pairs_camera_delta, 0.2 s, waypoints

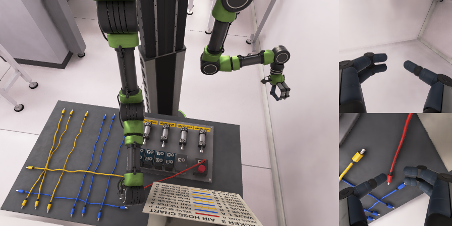R -190 397 954, -1 55 83, 70 59 -39, 31, tips 0 -25 130, 12 23 130, -12 23 131. L 589 -68 1020, 17 99 -3, 1 3 100, 31, tips 0 24 129, 12 -24 130, -12 -24 130. Base. Camera 1073, 2 -51 -86

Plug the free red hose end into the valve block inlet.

R: position x=-10 y=+9 z=+10 rotation rx=+0.8 ry=+4.3 rz=+7.9 thumb thumb_x=+0 thumb_y=+0 thumb_z=+0 index index_x=+0 index_y=+0 index_z=+0 middle middle_x=+0 middle_y=+0 middle_z=+0 | L: position x=+0 y=+0 z=+0 grip=+1 thumb thumb_x=+0 thumb_y=+0 thumb_z=+0 index index_x=+0 index_y=+0 index_z=+0 middle middle_x=+0 middle_y=+0 middle_z=+0 | base forward=+0 left=+0 turn_left=+0.0
